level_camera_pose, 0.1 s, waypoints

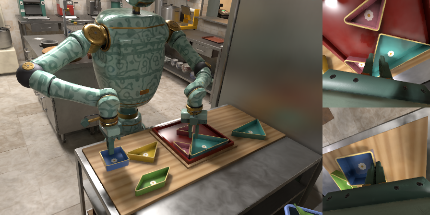R -151 596 741, 5 100 -8, -49 9 87, 3. L 194 601 893, 11 99 -2, 98 -11 -19, 16. Base. Camera 681, 4 47 88, 100 -8 0
R462649435505600492451509587003 L549650473511599498598489481016 B500500500

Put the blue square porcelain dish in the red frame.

R464649436504600492451509587000 L551650475510599497597489480016
